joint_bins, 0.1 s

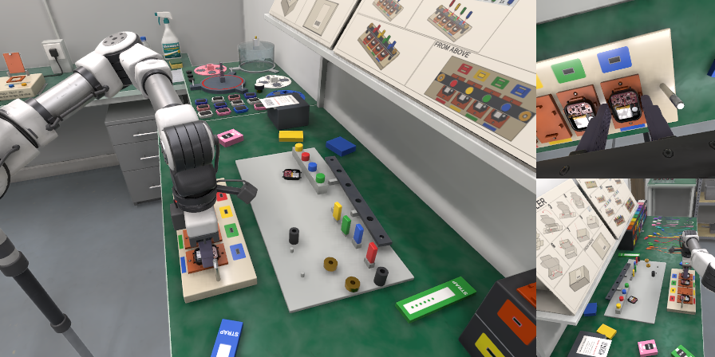R joints -42 106 88 124 75 82 -81, 604 -144 44, -1 0 -100, -1 -100 0, 42. Torso joints 573. Base. Camera 601 -566 506, 23 77 -59, 95 -30 -2

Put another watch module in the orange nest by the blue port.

128 129 127 128 127 129 128 119 128 128 128 128
